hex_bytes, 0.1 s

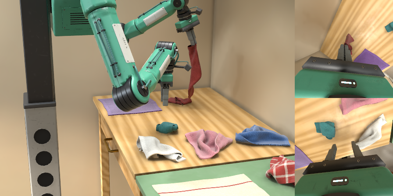R 70 537 1685, -2 100 -2, 10 -2 -100, 50. L 222 364 2070, 34 94 3, -76 29 -59, 2. Base. Camera 846, 0 30 95, 100 0 0

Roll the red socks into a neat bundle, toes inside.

8008008008008008008AF800800800800800800F92800800800
